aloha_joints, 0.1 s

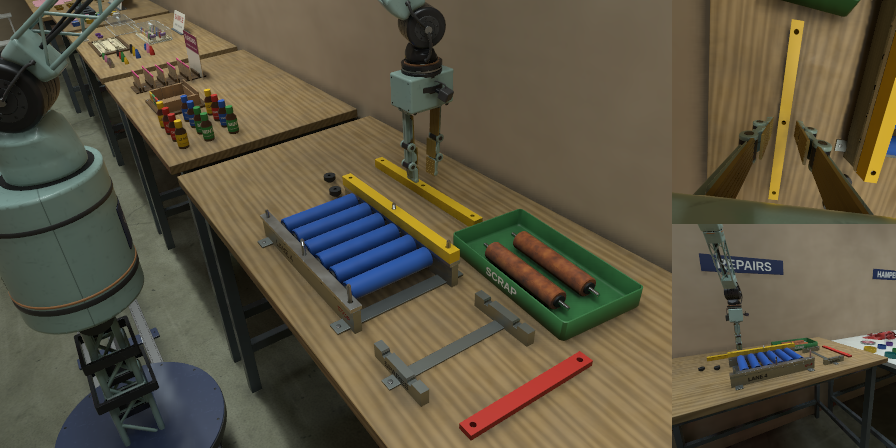R joints 21 51 94 0 36 69, 811 -303 72, -1 0 -100, -100 0 1, 44. Torso joints 244. Base. Camera 71 -1301 715, 37 76 -54, 86 -49 -10
[0.368, 0.888, 1.637, -0.008, 0.626, 1.210, 0.25, 0.244, 0.000, 0.000, 0.000]

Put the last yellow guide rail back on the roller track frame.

[0.372, 0.886, 1.644, 0.003, 0.613, 1.197, 0.25, 0.244, 0.000, 0.000, 0.000]
